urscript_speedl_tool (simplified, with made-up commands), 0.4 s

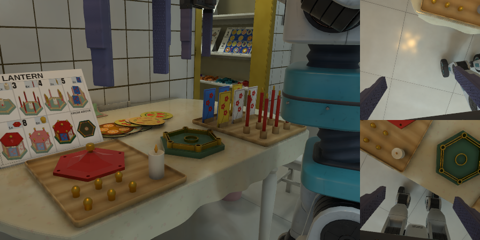R 47 45 799, 0 100 0, 44 0 90, 128. L -60 47 404, 0 100 0, 44 0 90, 128. Base. Camera 391, 0 28 96, 100 -1 0

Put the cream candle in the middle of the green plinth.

right: speedl(in_tool([0.000, 0.000, 0.000, 0.00, 0.00, 0.00]), a=5)
right: rq_move(0)
left: speedl(in_tool([0.000, 0.000, 0.000, 0.00, 0.00, 0.00]), a=5)
left: rq_move(0)
set_base([0.033, -0.004, -0.517])
